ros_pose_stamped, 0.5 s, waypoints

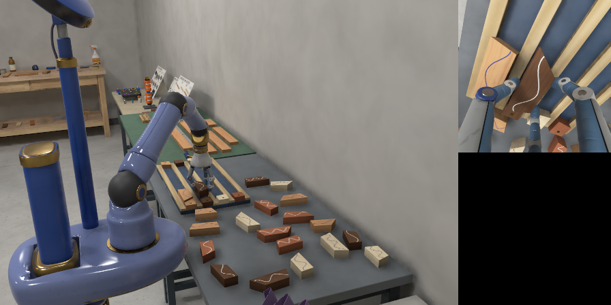R 402 446 70, 0 0 -100, 100 -1 0, 60, tips 0 -37 151, 32 20 150, -33 20 151. Base. Camera -33 -1282 807, 29 90 -32, 95 -32 -3
pose: {position: {x: 0.4016, y: 0.4463, z: 0.0698}, orientation: {x: 0.710, y: 0.704, z: 0.001, w: 0.001}}
gripper: {position: 0.0596}
thumb: {thumb_x: 0.0000, thumb_y: -0.0366, thumb_z: 0.1512}
index: {index_x: 0.0325, index_y: 0.0196, index_z: 0.1502}
middle: {middle_x: -0.0333, middle_y: 0.0201, middle_z: 0.1509}
base: {forward: 0.0000, left: 0.0000, turn_left: 0.000}

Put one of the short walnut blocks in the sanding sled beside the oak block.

pose: {position: {x: 0.4013, y: 0.4346, z: 0.0579}, orientation: {x: 0.710, y: 0.704, z: -0.001, w: 0.002}}
gripper: {position: 0.0449}
thumb: {thumb_x: 0.0000, thumb_y: -0.0314, thumb_z: 0.1505}
index: {index_x: 0.0303, index_y: 0.0169, index_z: 0.1496}
middle: {middle_x: -0.0308, middle_y: 0.0161, middle_z: 0.1500}
base: {forward: 0.0002, left: -0.0001, turn_left: 0.000}
